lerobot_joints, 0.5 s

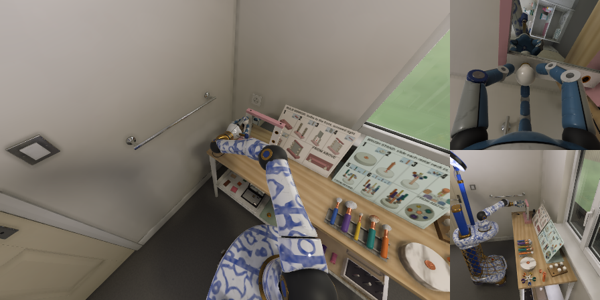R joints -21 79 48 67 32 -91 139, 710 335 232, 96 -29 -1, 8 28 -96, 43, tips 0 -29 146, 26 15 146, -25 15 147. Torso joints 569. Base. Head 22 50. Camera 12 180 809, 60 24 -77, 38 -93 0
{"j1.pos": -20.6, "j2.pos": 78.8, "j3.pos": 47.8, "j4.pos": 67.3, "j5.pos": 32.0, "j6.pos": -91.0, "j7.pos": 139.1, "grip.pos": 30, "thumb_x.pos": 0.0, "thumb_y.pos": -28.8, "thumb_z.pos": 146.4, "index_x.pos": 25.7, "index_y.pos": 14.9, "index_z.pos": 146.3, "middle_x.pos": -25.2, "middle_y.pos": 14.9, "middle_z.pos": 146.8, "t1.pos": 569.2, "forward.pos": 0.0, "left.pos": 0.0, "turn_left.pos": 0.0, "pan.pos": 22.0, "tilt.pos": 49.9}

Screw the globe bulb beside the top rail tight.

{"j1.pos": -26.8, "j2.pos": 73.9, "j3.pos": 34.6, "j4.pos": 67.0, "j5.pos": 43.5, "j6.pos": -86.5, "j7.pos": 79.1, "grip.pos": 30, "thumb_x.pos": 0.0, "thumb_y.pos": -28.6, "thumb_z.pos": 146.3, "index_x.pos": 26.2, "index_y.pos": 14.8, "index_z.pos": 146.2, "middle_x.pos": -25.3, "middle_y.pos": 15.0, "middle_z.pos": 146.8, "t1.pos": 569.2, "forward.pos": 0.0, "left.pos": 0.1, "turn_left.pos": 0.0, "pan.pos": 22.1, "tilt.pos": 49.9}
